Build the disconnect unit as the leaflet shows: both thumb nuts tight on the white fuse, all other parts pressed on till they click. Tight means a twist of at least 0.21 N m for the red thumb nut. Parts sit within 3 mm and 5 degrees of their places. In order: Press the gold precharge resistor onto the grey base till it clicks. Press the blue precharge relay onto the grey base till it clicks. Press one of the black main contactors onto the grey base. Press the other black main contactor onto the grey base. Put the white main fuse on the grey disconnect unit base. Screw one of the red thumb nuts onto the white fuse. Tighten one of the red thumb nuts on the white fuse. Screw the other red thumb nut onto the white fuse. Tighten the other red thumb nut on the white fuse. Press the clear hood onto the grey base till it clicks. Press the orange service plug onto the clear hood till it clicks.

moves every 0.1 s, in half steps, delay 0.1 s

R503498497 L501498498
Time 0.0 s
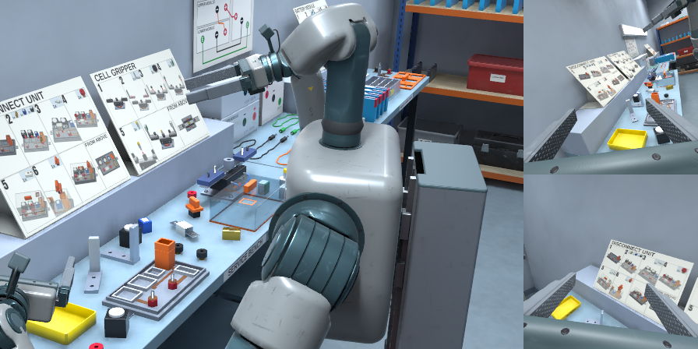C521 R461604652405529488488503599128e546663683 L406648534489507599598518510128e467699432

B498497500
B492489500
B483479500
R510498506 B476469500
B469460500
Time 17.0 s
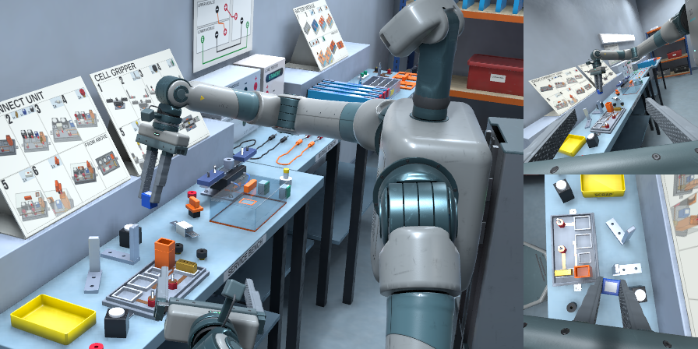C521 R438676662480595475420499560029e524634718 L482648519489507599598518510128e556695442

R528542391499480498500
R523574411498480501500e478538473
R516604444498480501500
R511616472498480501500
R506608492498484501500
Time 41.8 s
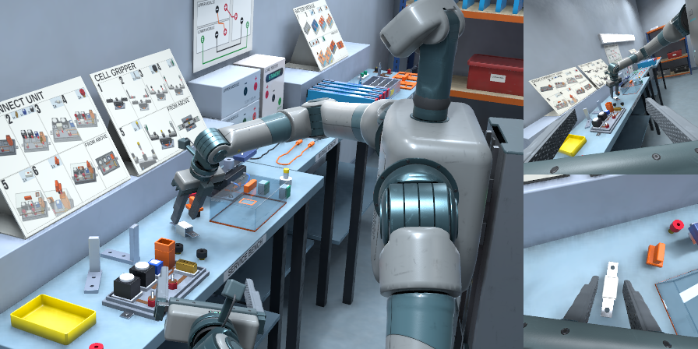C521 R455707704471589534577500564046e545639727 L482648519489507599598518510128e556695442

R502540501
R504526499
hold
R502502499
hold
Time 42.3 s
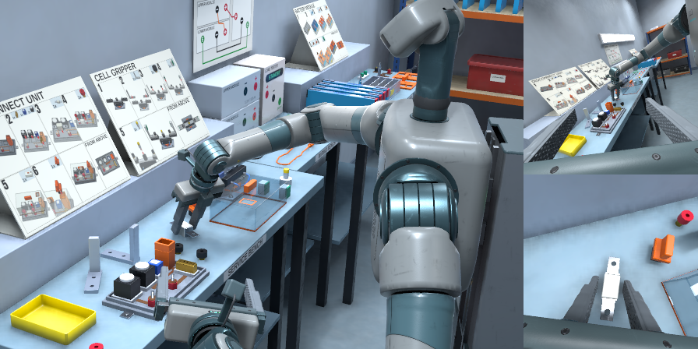C521 R455713704471589534577500564046e545641727 L482648519489507599598518510128e556695442

hold
R502498499502500499460
R502498499502500499460
R502498499500500500460
R502498499500500500490
R501480498500500500490
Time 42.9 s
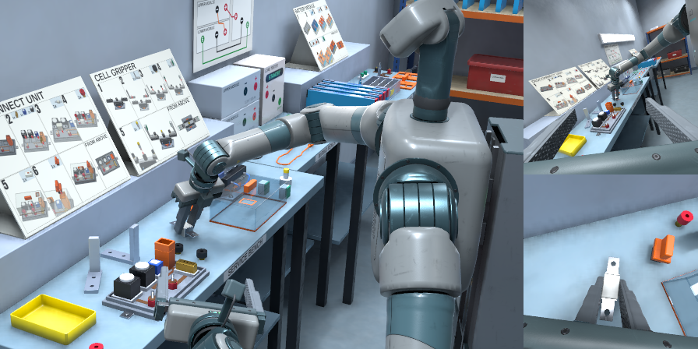C521 R455713704472589535577499564027e545642727 L482648519489507599598518510128e556695442

R503448495500500500490e495478504
R499422488501494502500e496466507
R499414480501484502500
R498420469500472500500
R498428461500462500500
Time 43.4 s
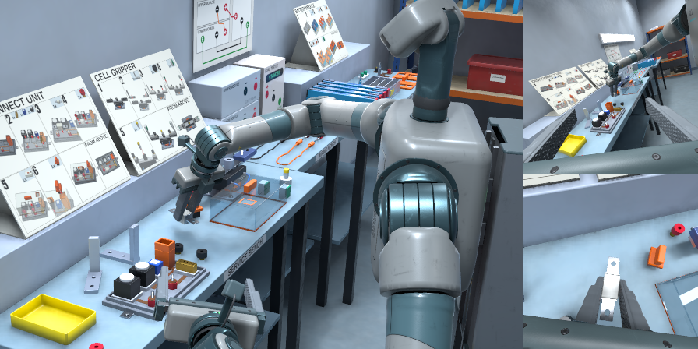C521 R455699701468589533571500570027e545636728 L482648519489507599598518510128e556695442

R497436451500456500500
R494446441500452500500
R494456433500452500500
R495464427500452500500
R495472422498454501500
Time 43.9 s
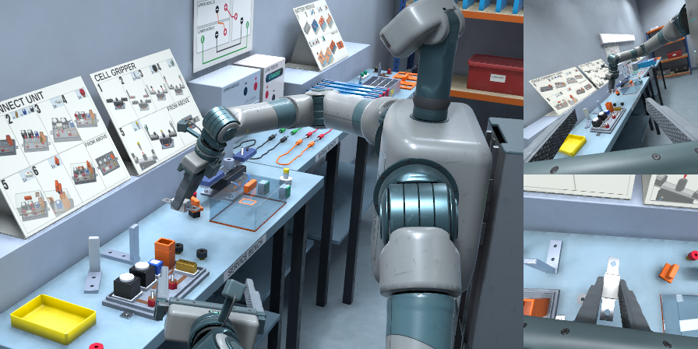C521 R453688688459589520543499590027e546632729 L482648519489507599598518510128e556695442

R495480421498452501500
R496488418499452498500e479494493
R496492416500452500500
R498496416500452500500
R498498418498454501500
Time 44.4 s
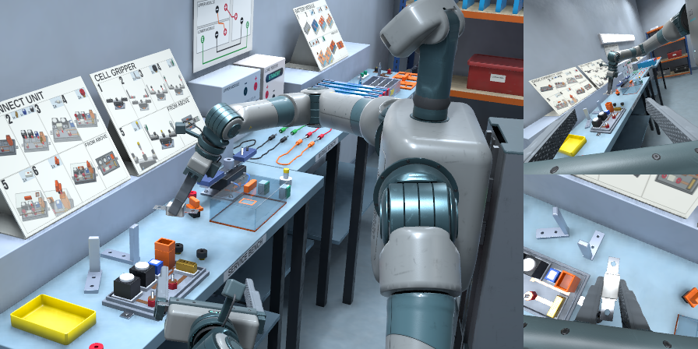C521 R452686673455589506512499599027e543631728 L482648519489507599598518510128e556695442

R498498418498454501500
R498498418500452500500
R498498418500452500500
R500498417500452500500
R500498417498454501500e464500481
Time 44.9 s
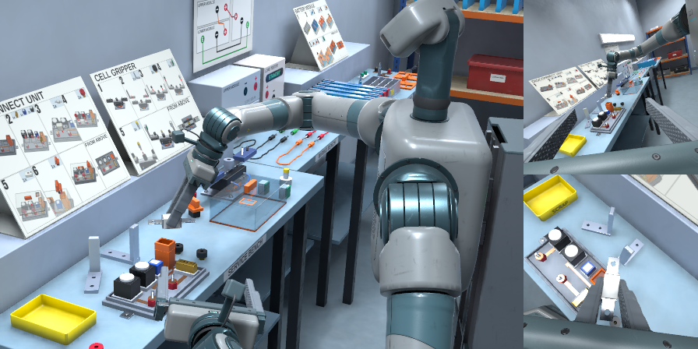C521 R451686653457589488473499596027e535633725 L482648519489507599598518510128e556695442

R500498417498452501500
R501498419500452500500
R501500419500452500500
R501504419500454500500
R503510418498454501500
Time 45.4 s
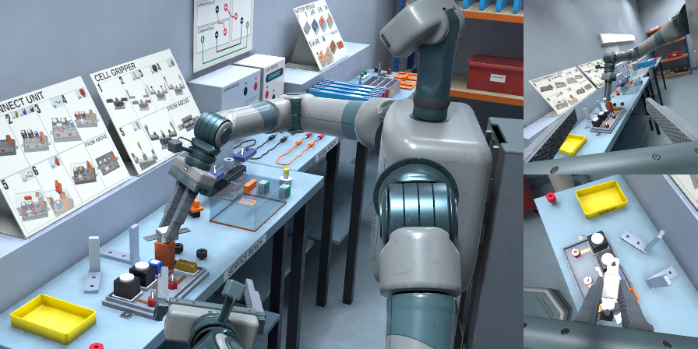C521 R451687637463590475443499582027e529633721 L482648519489507599598518510128e556695442

R504516422500452500500
R505524426500452500500
R504534431500452500500
R504544439498454501500
R504552453498458501500e474524472
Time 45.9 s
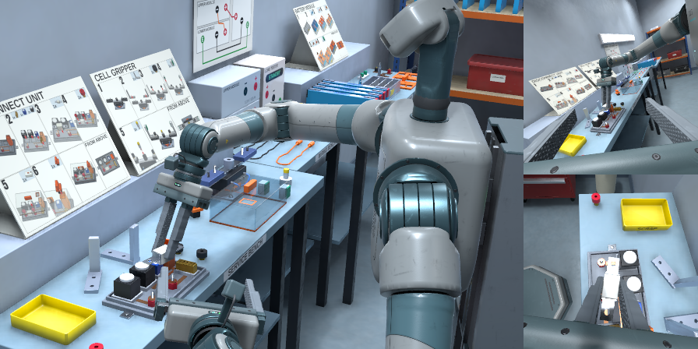C521 R451693619476590463416500554027e518638712 L482648519489507599598518510128e556695442

R504556470498468501500
R504548484500480500500
R505528495
R502510499
hold
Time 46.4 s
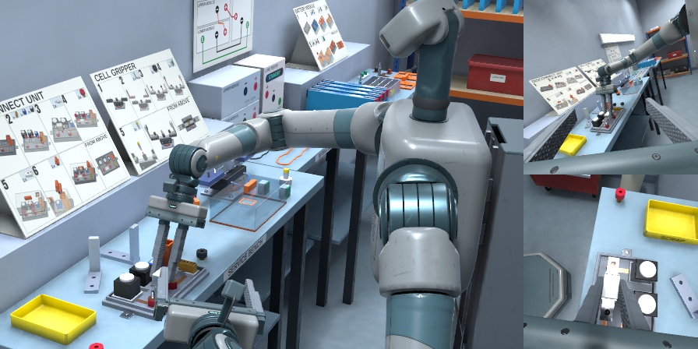C521 R451702615482590459409500541027e516642709 L482648519489507599598518510128e556695442

hold
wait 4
R503498503
hold
hold
hold
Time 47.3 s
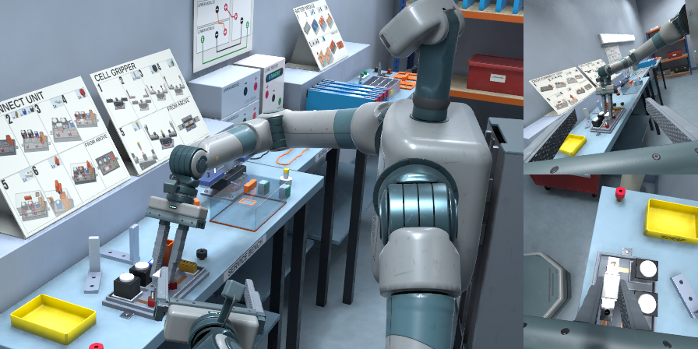C521 R451702615482590459409500541027e516642709 L482648519489507599598518510128e556695442

R504502499500498500500
R504508499
R504514499
R502518499
R502520499
R502520501
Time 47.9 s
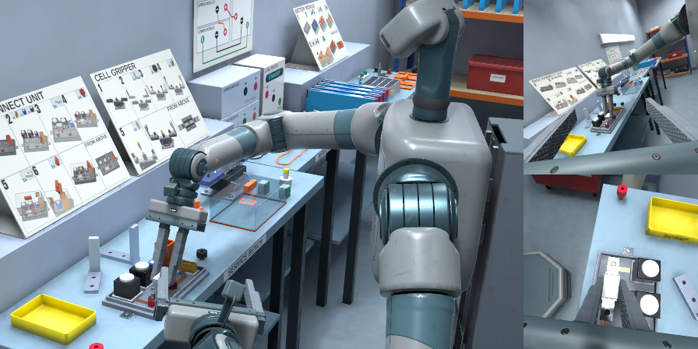C521 R452705615482590459408500540027e516644709 L482648519489507599598518510128e556695442

R502518501
R502516501
hold
hold
hold
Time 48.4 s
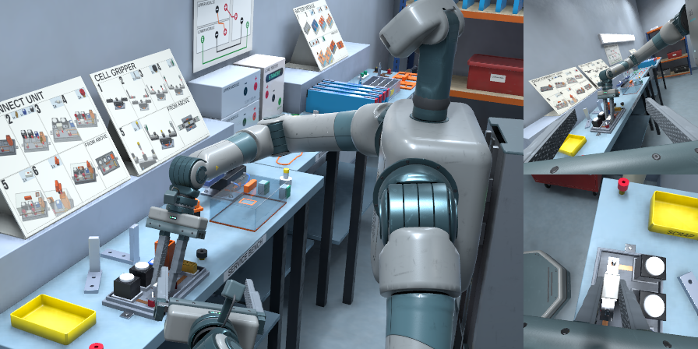C521 R452709615482589459408500540027e517645709 L482648519489507599598518510128e556695442

R502500501500500500518
hold
hold
hold
R501494498501498502500
R498472492505488505500
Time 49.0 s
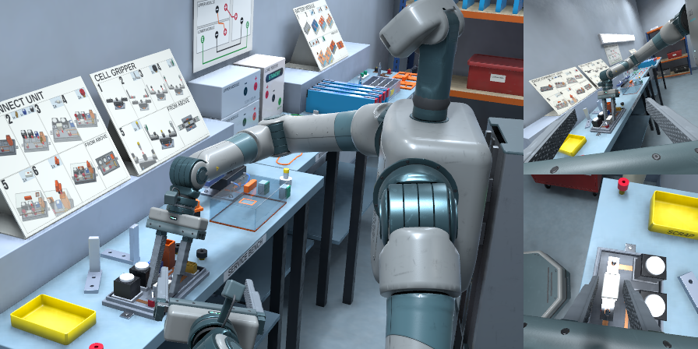C521 R452709615482589459408500540045e517645709 L482648519489507599598518510128e556695442

R495446481511474509500
R485438461519450518500
R477446440527426524500
R469466425530410527500
R465482416532404526500e405458402
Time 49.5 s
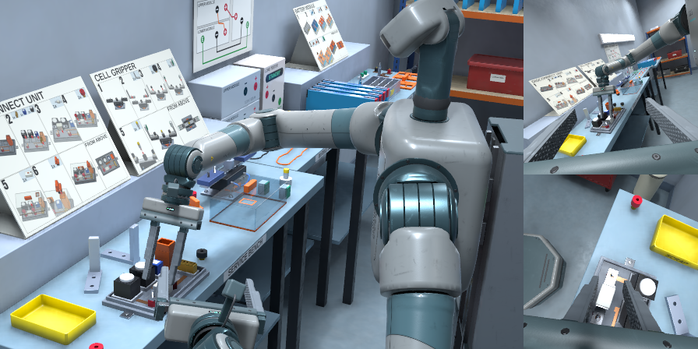C521 R449700609484592463402489515045e509640703 L482648519489507599598518510128e556695442

R464494414532404525500
R464496412531402523500
R466498414528400519500
R466498414528400517500
R464498414527400515500
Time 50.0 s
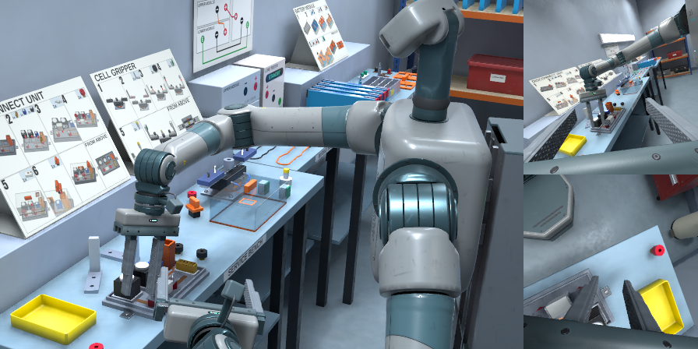C521 R440698588491597477427477435045e487630676 L482648519489507599598518510128e556695442

R464498414526398513500
R464498414524398510500
R464500414522396506500
R466506414522396504500
R467514418519398503500
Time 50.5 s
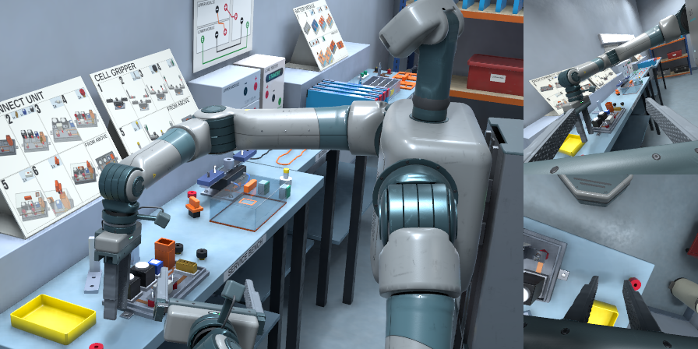C521 R432699569497599490496490401045e477625646 L482648519489507599598518510128e556695442

R474528435516410500500
R481538453514426498500
R491530475508452500500
hold
R500502500
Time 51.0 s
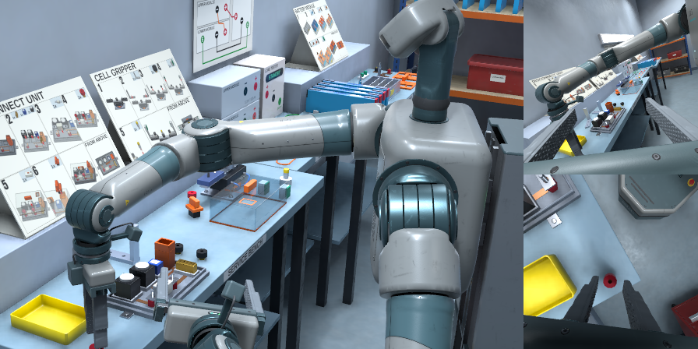C521 R427705557501600500550500413045e476626626 L482648519489507599598518510128e556695442

hold
hold
R501514504500500500500
R500526508500498500500
R502534508
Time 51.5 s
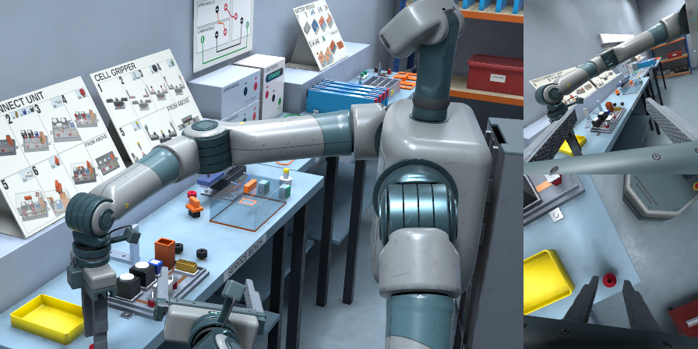C521 R427707557500600500551500414045e476628626 L482648519489507599598518510128e556695442

R502532506
R503520503
hold
hold
hold
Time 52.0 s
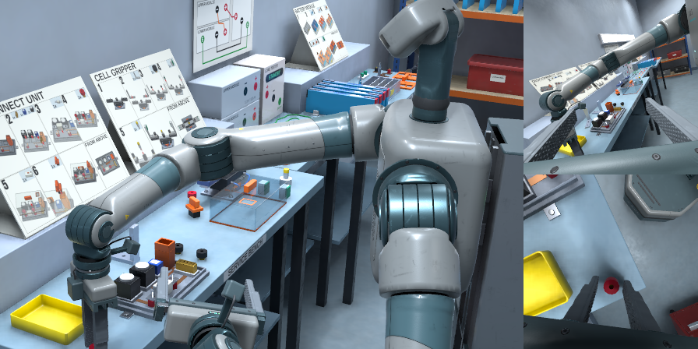C521 R427712558500600500552500415045e477630626 L482648519489507599598518510128e556695442

hold
R502498501
R502498501500500500460
R502498501500500500460
R502498501500500500469
hold
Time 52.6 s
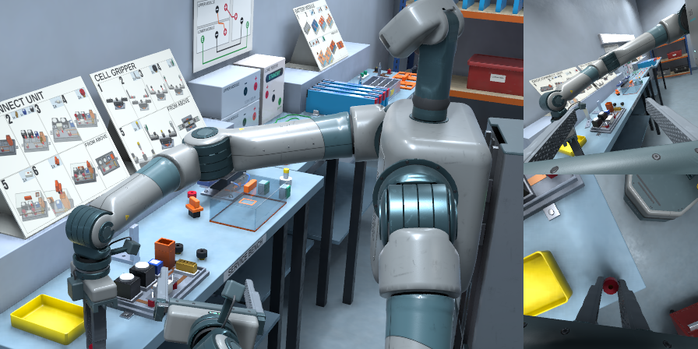C521 R427712558500600500552500415027e477630626 L482648519489507599598518510128e556695442

R504480505
R508448512
R515422533498494501500
R527412561500488500500
R541424588500484500500
R550444609499482498500
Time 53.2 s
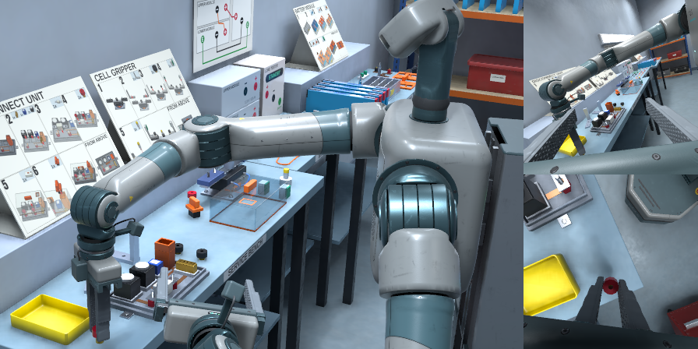C521 R429702562499600500555500416027e476624634 L482648519489507599598518510128e556695442

R555466620499480498500
R557484625501480498500
R557496625501480498500
R558504627501480498500
R554510616501480498500
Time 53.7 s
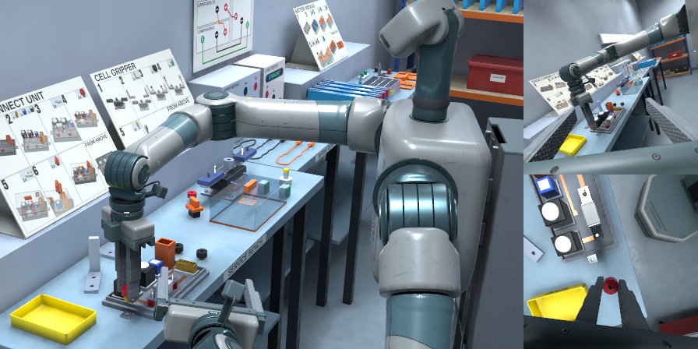C521 R439694587499600500566501425027e480619662 L482648519489507599598518510128e556695442

R545518598499482498500
R532520566499486498500
R518514535
hold
R503500503502500499500
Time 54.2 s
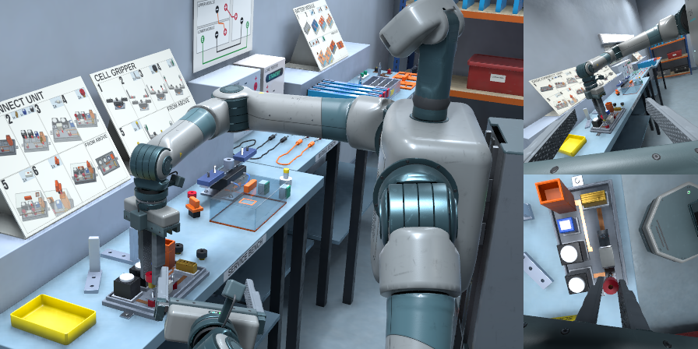C521 R448698606500600499575500433027e488621681 L482648519489507599598518510128e556695442

hold
hold
R502504501
R502510501
R502514501
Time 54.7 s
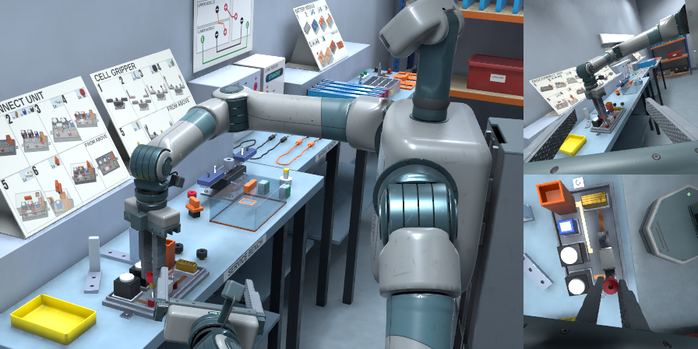C521 R448698606500600500574500433027e488621680 L482648519489507599598518510128e556695442

R502516501
R502518501
R502520501
hold
R502506501
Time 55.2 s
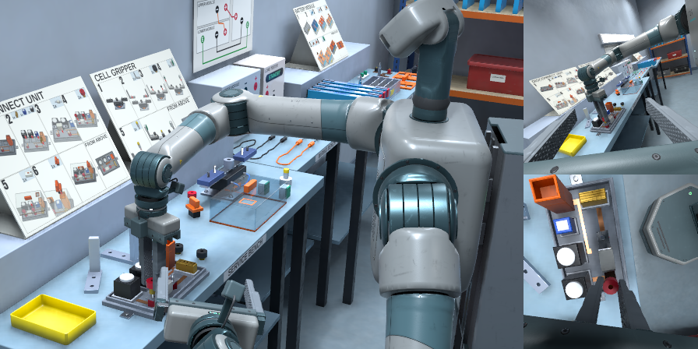C521 R448702606500600500574500433027e488623680 L482648519489507599598518510128e556695442

hold
hold
R503500503500546500500
R503500503501592502500
R503500503501624502500
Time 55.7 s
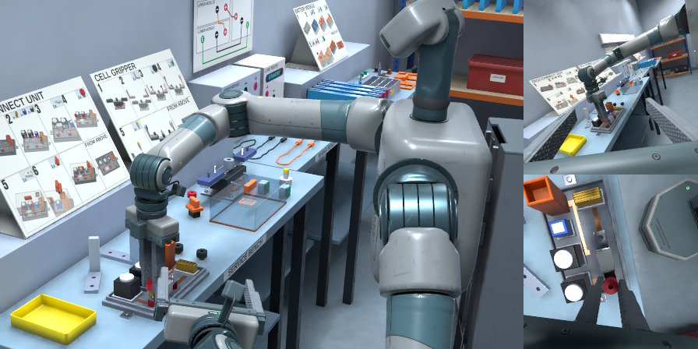C521 R448703606500600500557500418027e488624680 L482648519489507599598518510128e556695442

R503500503500634500500
R503500503500636500500
R503500503500636500500
R503500503500636500500
R503500503501636502500
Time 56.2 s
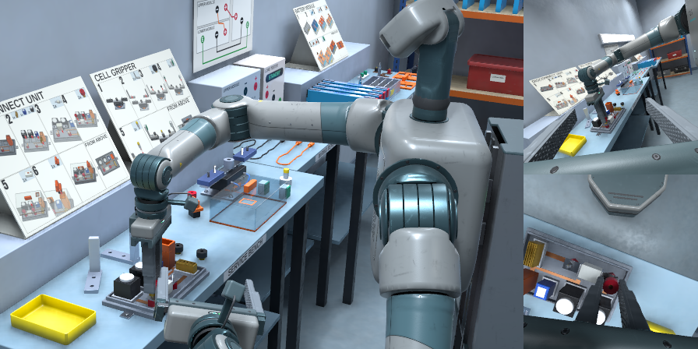C521 R448703606500600500471500404027e489626680 L482648519489507599598518510128e556695442

R503500503501638502500e499508496
R503500503500638500500
R503500503500636500500
R503500503500636500500
R503500503500636500500
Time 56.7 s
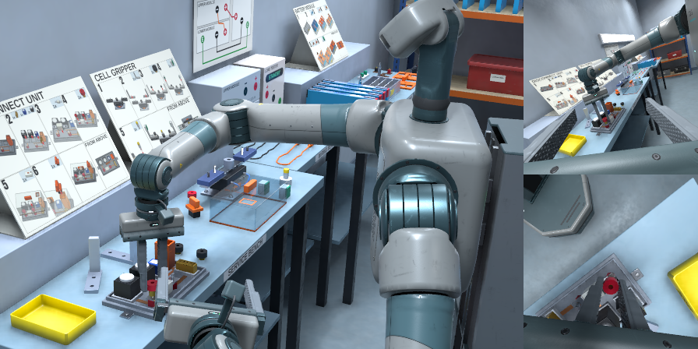C521 R448703606500600500401500486027e489629680 L482648519489507599598518510128e556695442

R503500503500638500500
R503500503501636502500
R503500503501636502500
R503500503500636500500
R503500503500636500500
